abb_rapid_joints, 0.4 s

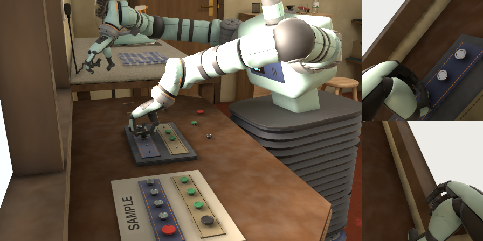R joints 100 58 -57 86 100 -84 51, 681 -136 163, 0 0 -100, 91 42 0, 34, tips 12 8 93, 13 71 94, 6 36 62. L joints 112 62 -99 102 78 -55 80, 638 134 32, 0 0 -100, -97 26 0, 0, tips 14 -33 88, 16 -44 89, 5 -36 58. Torso joints 101. Base. Camera 926 990 406, -40 -85 -34, -91 42 0
T_ROB_R: MoveAbsJ [100.4,57.5,-57.4,85.7,99.6,-83.8,51.4], vmax, fine, tool0;
T_ROB_R: g_MoveTo 33.6;
T_ROB_R: Set_thumb [12.3,7.5,92.9];
T_ROB_R: Set_index [12.5,71.2,93.6];
T_ROB_R: Set_middle [5.6,36.1,62.4];
T_ROB_L: MoveAbsJ [112.4,62.1,-99.0,101.9,78.0,-54.8,79.7], vmax, fine, tool0;
T_ROB_L: g_MoveTo 0.0;
T_ROB_L: Set_thumb [14.5,-33.2,88.5];
T_ROB_L: Set_index [16.2,-43.7,89.4];
T_ROB_L: Set_middle [5.5,-36.5,58.3];
Set_torso [101.2];
Set_base [0.0,0.0,0.0];

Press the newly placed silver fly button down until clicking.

T_ROB_R: MoveAbsJ [100.3,57.6,-57.4,85.9,99.6,-83.8,51.5], vmax, fine, tool0;
T_ROB_R: g_MoveTo 33.9;
T_ROB_R: Set_thumb [12.3,7.4,92.9];
T_ROB_R: Set_index [12.2,71.8,93.9];
T_ROB_R: Set_middle [5.6,36.1,62.5];
T_ROB_L: MoveAbsJ [112.5,62.2,-99.0,102.0,78.1,-54.8,79.4], vmax, fine, tool0;
T_ROB_L: Set_thumb [15.0,-33.4,89.0];
T_ROB_L: Set_index [16.1,-45.5,90.9];
T_ROB_L: Set_middle [5.5,-36.9,55.5];
Set_base [-0.2,0.2,0.0];
